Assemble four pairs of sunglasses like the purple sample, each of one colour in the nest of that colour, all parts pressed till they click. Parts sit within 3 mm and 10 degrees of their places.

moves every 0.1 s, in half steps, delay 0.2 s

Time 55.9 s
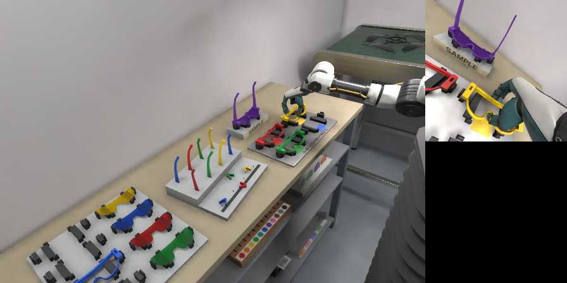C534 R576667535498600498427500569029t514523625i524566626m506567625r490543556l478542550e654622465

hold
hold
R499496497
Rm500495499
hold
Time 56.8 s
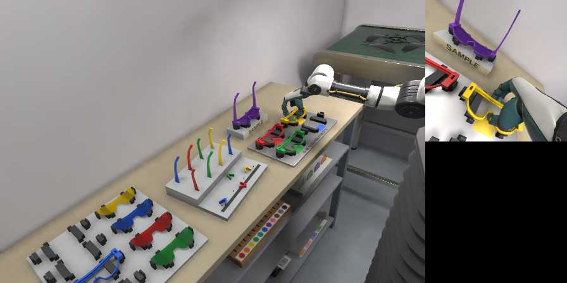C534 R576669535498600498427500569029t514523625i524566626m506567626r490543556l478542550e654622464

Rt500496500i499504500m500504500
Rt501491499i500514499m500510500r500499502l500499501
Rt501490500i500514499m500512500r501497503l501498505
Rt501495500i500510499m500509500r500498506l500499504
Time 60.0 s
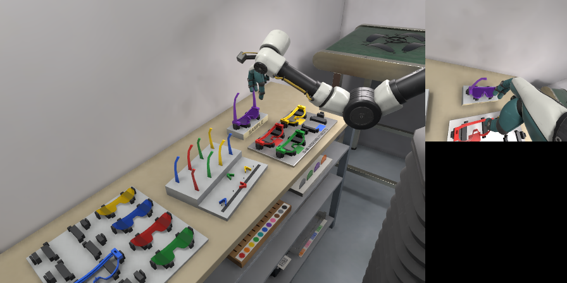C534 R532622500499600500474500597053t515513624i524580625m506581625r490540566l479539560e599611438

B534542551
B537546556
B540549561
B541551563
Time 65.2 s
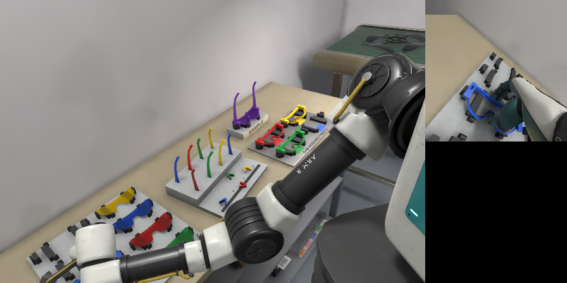C534 R413670361500600500426500567030t515523625i523568625m506568625r490540565l479539558e513619346

R501468498
R501444498r500500497
R504424498t501515497i499492498r500500497l500500498
R504408500500498500500
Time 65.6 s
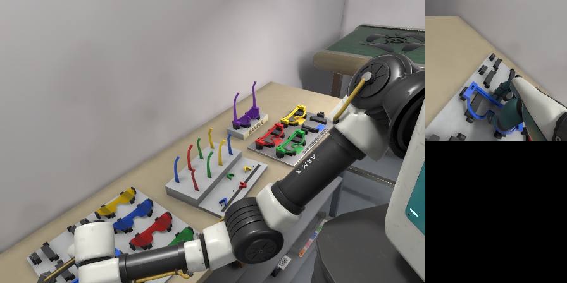C534 R413667361500600500426500567029t515524624i523567625m507567625r490540561l479539555e513619346

R507396504500496500500
R515400518500490500500m499493497r500501498l500501499
R528414535501480498500
R540434554501470498500
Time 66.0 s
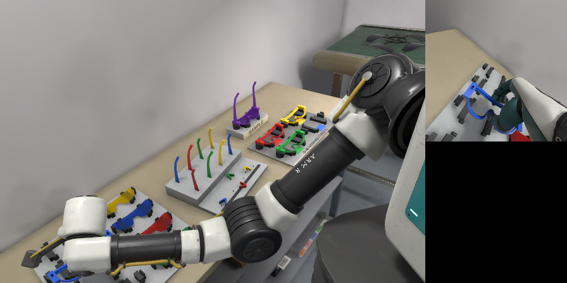C534 R414649361499600500425499566029t515523624i523567625m507567626r491540559l479539553e511618347

R549452571500462500500i500493498r499501499l500501499
R557472580500456500500
R561486585500452500500
R559494584500454500500r500502499l500501499
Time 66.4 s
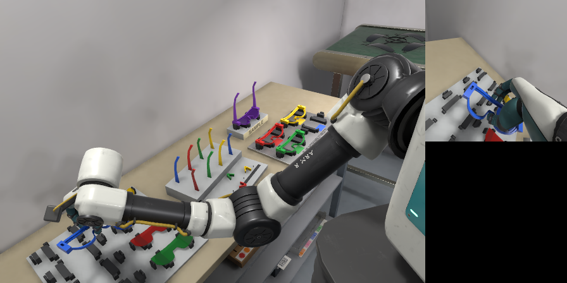C534 R421635373499600500413499549029t515523624i523567625m506567625r490541557l479540552e515622360

R556496578498456499500
R549496566498462499500
R539496551498470499500
R526496531498480499500
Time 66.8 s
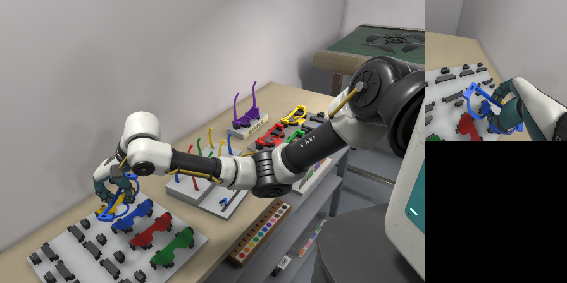C534 R434633391499600501401499516029t515523624i524567625m506567625r490543556l478542551e530621393

hold
R502498501
hold
hold
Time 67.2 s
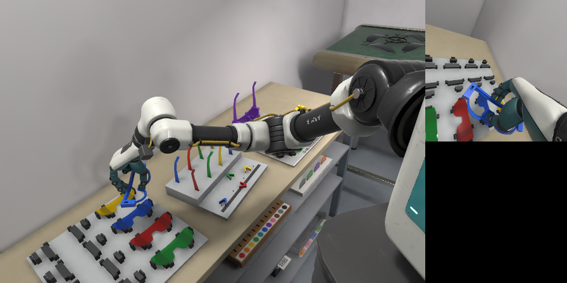C534 R440633399500600500400500500029t515523624i524567625m506567625r490543556l478542551e539611412

hold
hold
hold
hold
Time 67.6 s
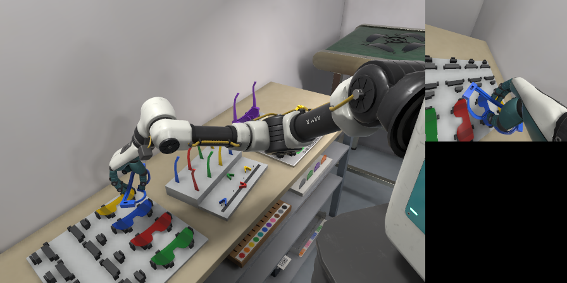C534 R439633399500600500400500501029t515523624i524567625m506567625r490543556l478542551e539611412

R499496497
B498498497
B496495491
B492491485
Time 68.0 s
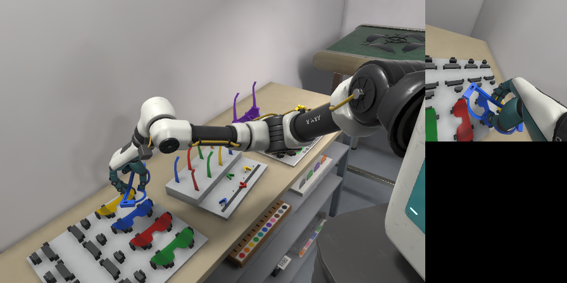C534 R439633399500600500400500501029t515523624i524567625m506567625r490543556l478542551e539611412

B489487479
B486483473
B483480467
B480478463
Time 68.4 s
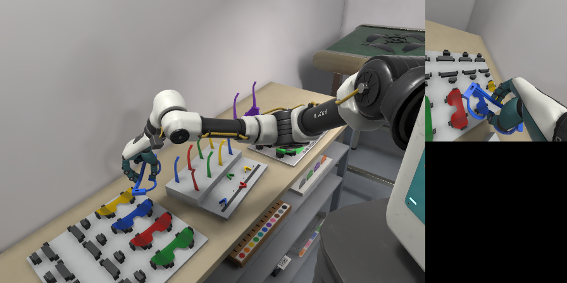C534 R447633411500600500400500506029t515523624i524567625m506567625r490543556l478542551e546611418

B477476459
B475474455
B474471451
B473470449
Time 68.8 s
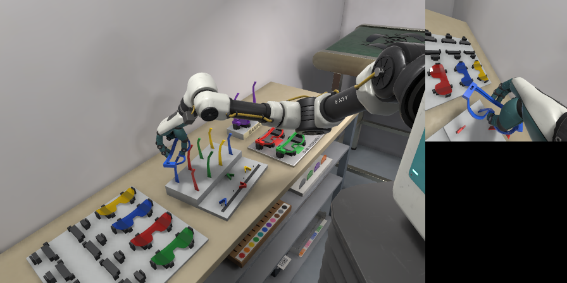C534 R467633438500600500402500518029t515523624i524567625m506567625r490543556l478542551e565611432

B471469446
R503496499 B471469446
B470468445
B470468445
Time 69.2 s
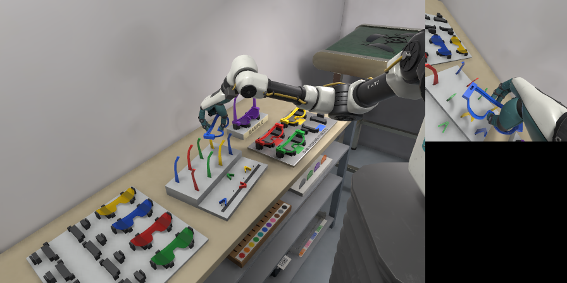C534 R499633470500600500406500533029t515523624i524567625m506567625r490543556l478542551e593611447

B471469446
B473470449
B474472452
B475473454
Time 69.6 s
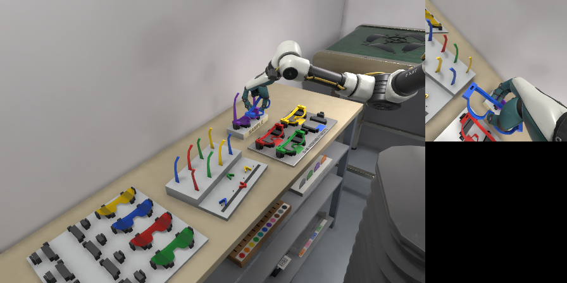C534 R537633496500600500413500549029t515523624i524567625m506567625r490543556l478542551e627611459

B478476459
B481478463
B483481468
B486484473
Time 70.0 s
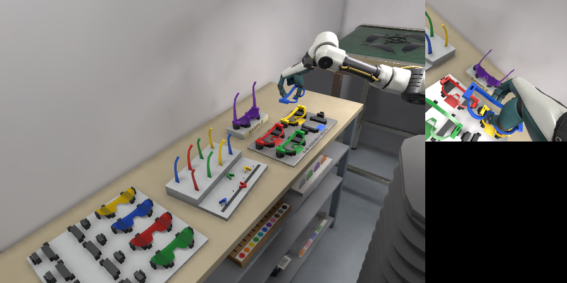C534 R571633513500600500420500560029t515523624i524567625m506567625r490543556l478542551e655611464

B489488479
B492491484
Rt502516496i498493498 B495494491
hold
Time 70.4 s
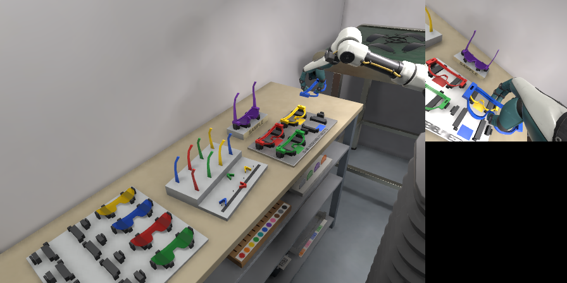C534 R591633520500600500425500566029t515523624i524567625m506567625r490543556l478542551e673611465

hold
hold
hold
hold
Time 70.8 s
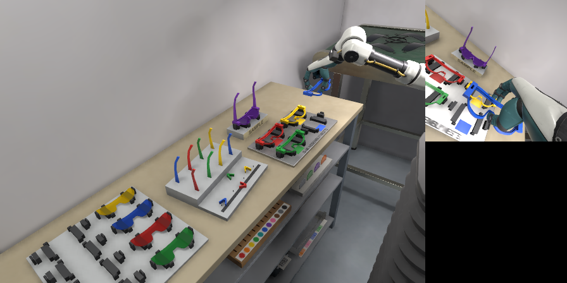C534 R593633521500600500426500567029t516523624i523567625m506567625r490543556l478542551e677611465

hold
hold
hold
hold
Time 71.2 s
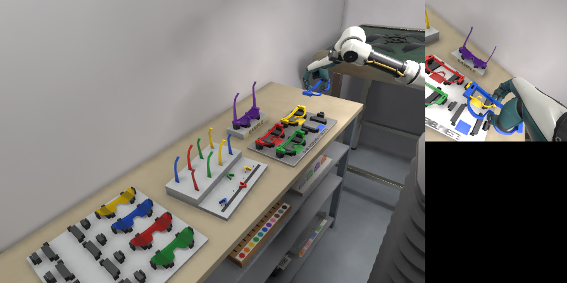C534 R593633522500600500426500567029t516523624i523567625m506567625r490543556l478542551e677611465

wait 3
Rt500515496i500492498m500494498
hold
R500502496
R500522488499496502500
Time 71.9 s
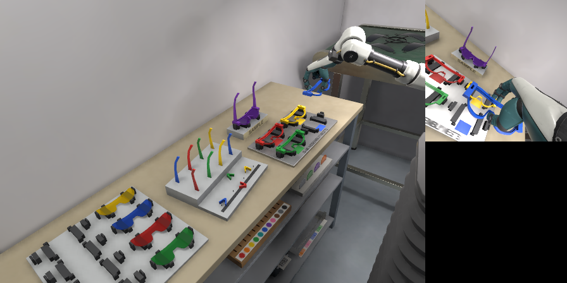C534 R593633521500600500426500567029t515523624i523567625m506567625r490543556l478542551e677611465

R500548484499494502500
R500578488
R499596495
R498602496
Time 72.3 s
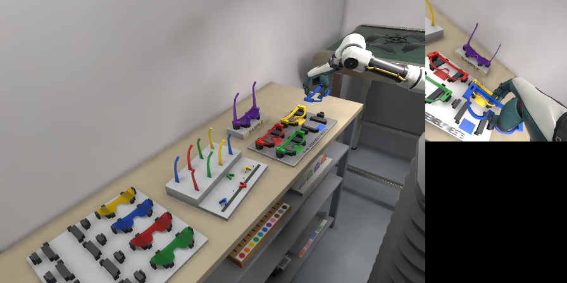C534 R593641520499600499424500565029t515524624i524567625m506567625r490543556l478542551e678613463

R499590497
R499568497
R499544497
R499530497
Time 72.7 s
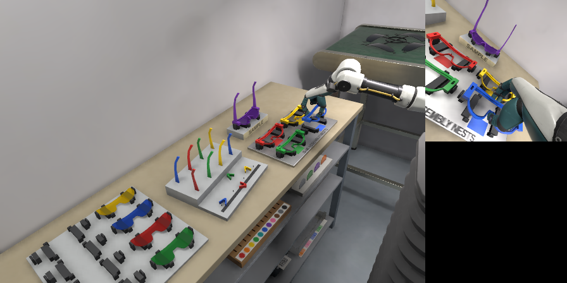C534 R593662519499600499424500565029t515524624i524567625m506567625r490543556l478542551e675622454

R501522498
R501508498
hold
R499498497
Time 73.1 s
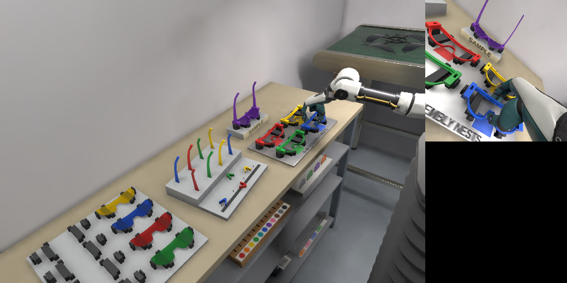C534 R593669519499600499424500565029t515524624i524567625m506567625r490543556l478542551e672625451

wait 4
Rt501510498i499494499m500495498
Rt500503500i500498500m500498500
Rt500499500i500501500m500501500
Rt500497500i500503500m500503500
Rt500495500i500507500m500507500
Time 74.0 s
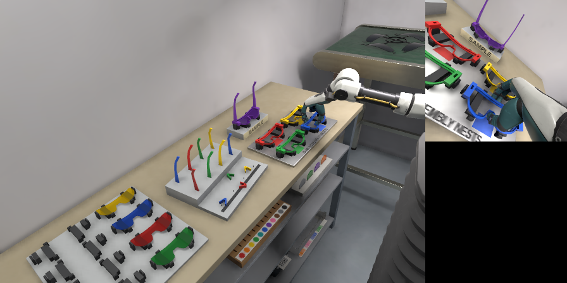C534 R593669519499600499424500565030t515523624i524568626m506568626r490543556l478542551e672625451

Rt500494500i500507500m500507500r500499502l500499501
Rt500497500r500498506l501498505
Rr500499505l500498504
R499492497r500499503l501499506
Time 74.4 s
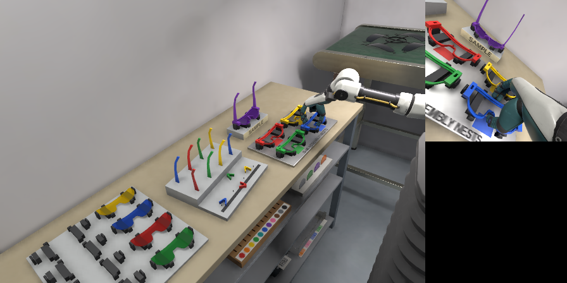C534 R593669519499600499424500565043t515518624i524575626m506575626r490542557l478541551e672625451

R499474497r500498503
R501452498r500498504l501500504
R500428500r500499503l500500502
R498410499r500500502
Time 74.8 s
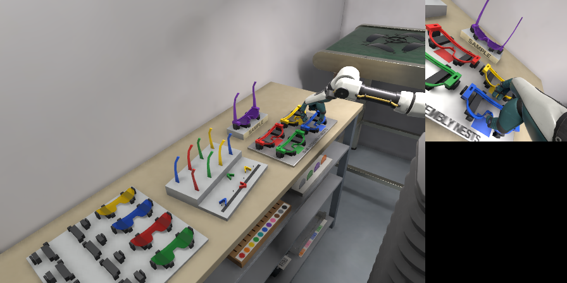C534 R593666519499600500424500565044t515517624i524576626m506576626r490540562l479539558e673624451

R495392497500502500500r500501501
R484388495500506500500r500501501
R458404492500516500500
R431430487500528500500
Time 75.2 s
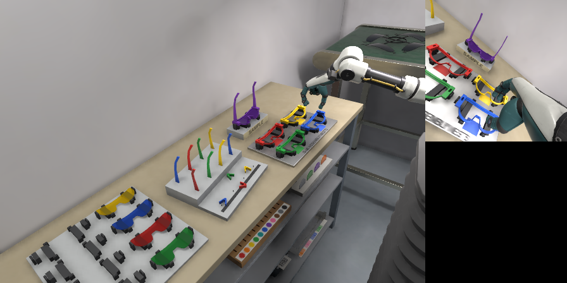C534 R593646519499600500425499566044t515517624i524576626m506576626r490540565l479539559e676618458

R411462482498536499500
R401484478499538497500
R397496478499540497500
R395498477501542498500
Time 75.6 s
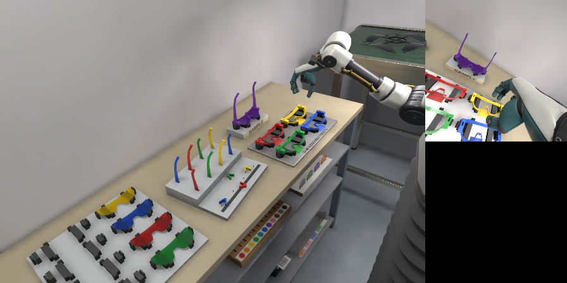C534 R578633517498600499441500580044t515517624i524576626m506576626r490540566l479539559e653622455

R410498479502536497500
R433498483501526498500
R462498489503516499500
hold
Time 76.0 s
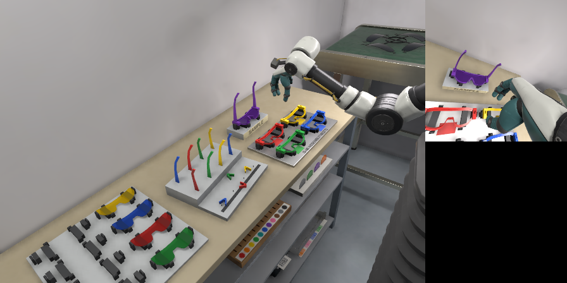C534 R557633513500600499465501594044t515517624i524576626m506576626r490540566l479539559e621620442

hold
R500496496
hold
B501501501
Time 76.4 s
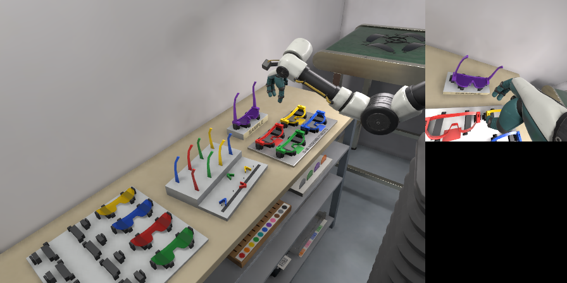C534 R554633513500600500470500595044t515517624i524576626m506576626r490540566l479539559e616618440

B503507508
R499498497 B508518520
B513529533
B517538544
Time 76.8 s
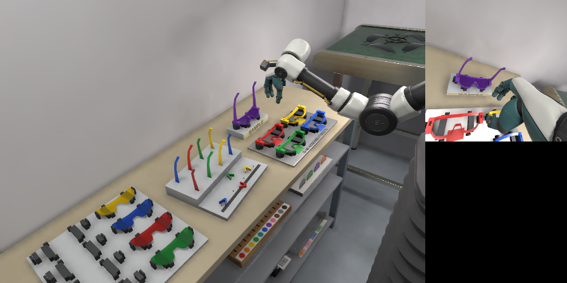C534 R550633510500600500468500595044t515517624i524576626m506576626r490540566l479539559e614617438

B520546553
B522553561
B523557565
B524559567
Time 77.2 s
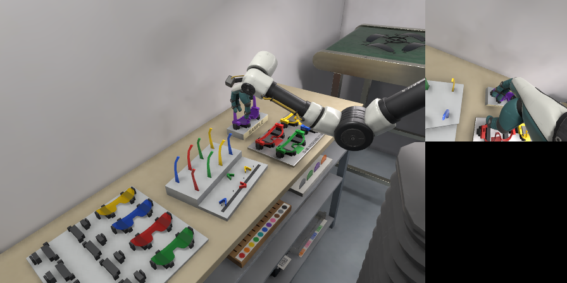C534 R513633483500600500455500589044t515517624i524576626m506576626r490540566l479539559e590617423

B524559567
B523556565
B522551560
B519544551
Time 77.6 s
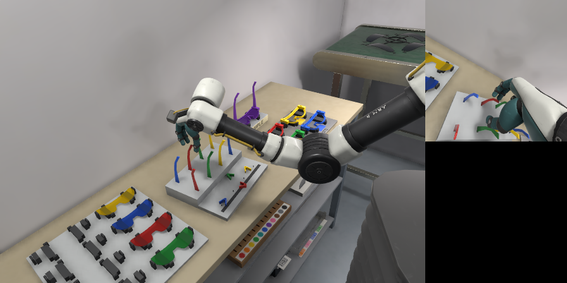C534 R471633437500600500437500578044t515517624i524576626m506576626r490540566l479539559e558618395

B515535540
B511526530
B506515517
hold
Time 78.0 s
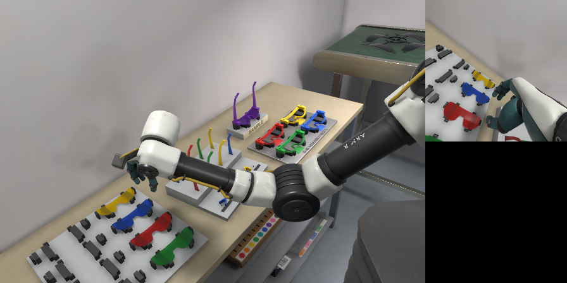C534 R446633399500600501427500568044t515517624i524576626m506576626r490540566l479539559e538618369

hold
hold
hold
hold
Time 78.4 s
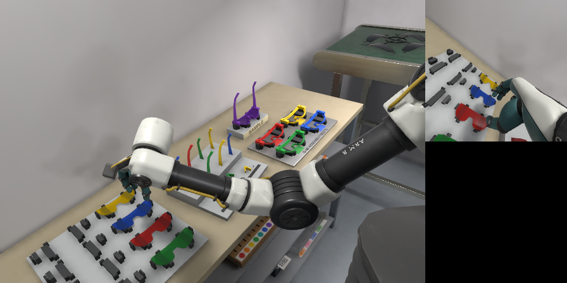C534 R444633395500600500426500567044t515517624i524576626m506576626r490540566l479539559e534618363

hold
hold
hold
hold
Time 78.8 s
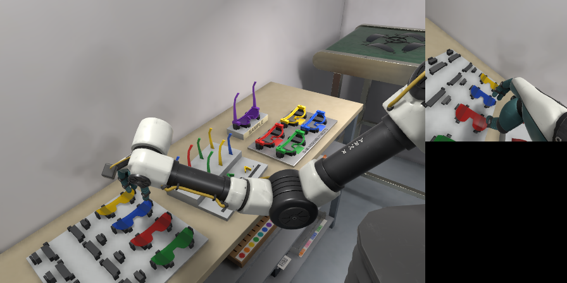C534 R444633394500600500426500567044t515517624i524576626m506576626r490540566l479539559e534617363

R503520499
R503548499500502500500
R503578499
R501592498
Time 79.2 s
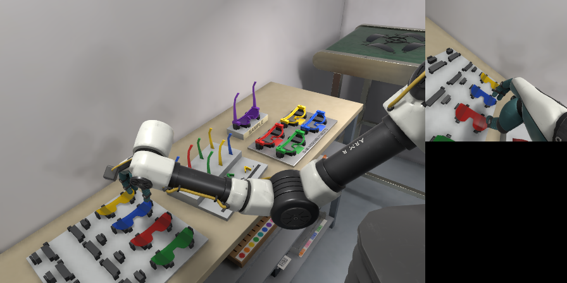C534 R444637395500600500426500567044t515517624i524576626m506576626r490540566l479539559e535618363

R501602498
R501594498
R504576498
R504554498
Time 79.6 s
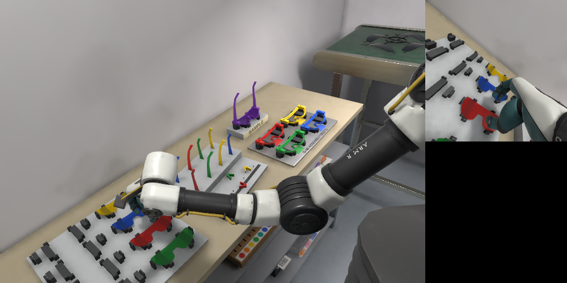C534 R444658395501600500426500567044t515517624i524576626m506576626r490540566l479539559e539622363

R503538499
R501526498
R501512498
hold
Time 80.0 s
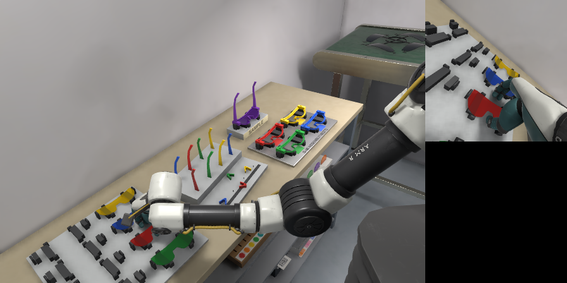C534 R444670395500600500426500567044t515517624i524576626m506576626r490540566l479539559e541624362

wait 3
Rt500505500i500495500m500495500
hold
Ri500495500m500495500
Rt500505500i500494500m500495500
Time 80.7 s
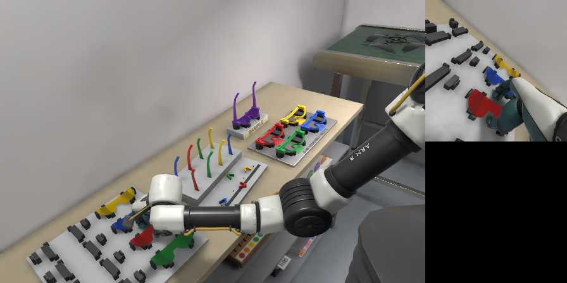C534 R444670395500600500426500567043t515517624i524575626m506575625r490540566l479539559e541623362

Ri500494500m500495500
Rt501505500i500493500m500495500
Rt500505500i500492499m500495500
Rt500505500i500492499m500495500
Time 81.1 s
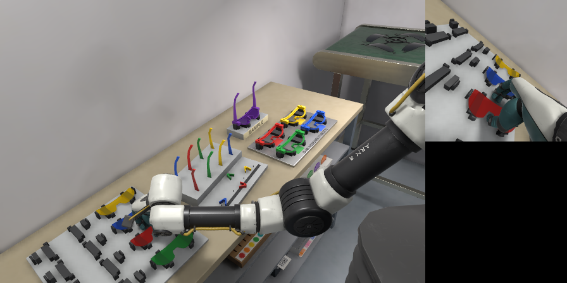C534 R444670395499600500426499567033t515521624i524571626m506568625r490540566l479539559e541623362

Rt500502500i499491499m500495500
Rt500499500i500494500m500495500
Ri500495500m500499500
Rt501505499i500499499m500498499
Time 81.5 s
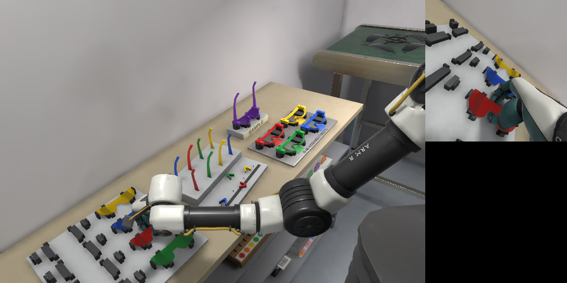C534 R444670395500600500426500567022t515526624i524562625m506562626r490540566l479539559e541623362

Rt501510498i499499499m500498498r500500497l500500498
Rt501509498m500497498l501500497
R504490498t501509499i499498500m500497499r500500497
R503472499i500497499r500500497l501501498
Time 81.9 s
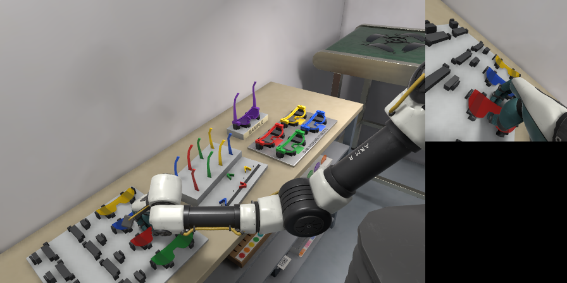C534 R444670395500600500426500567020t515525624i524561625m506561625r490540565l478539559e541623362

R503442499m500496499r500500497l500500498
R501412498l500500498
R503392499r500501497l500500498
R505380503500498500500
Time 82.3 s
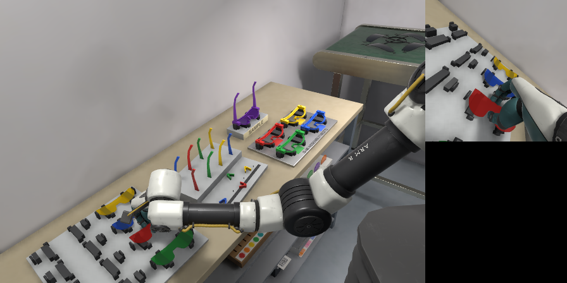C534 R444665395500600500426500567019t515527625i524561625m506561625r490540561l479540556e541623362

R517386519500494500500
R532402544500488500500t500507498r499501499l500501499
R551434570500480500500
R565464590500474500500
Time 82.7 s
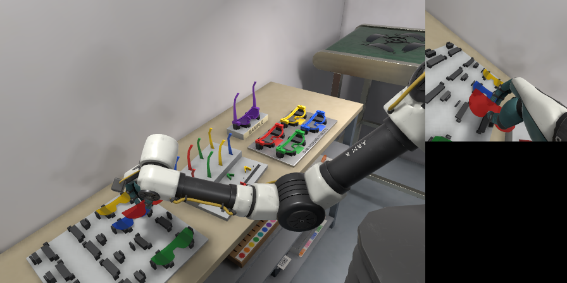C534 R445641397499600500425499566019t515527625i524561625m506561625r491541558l479540554e538621365

R570484597499474497500
R568494594498474499500
R557496580500476500500
R544494559500482500500
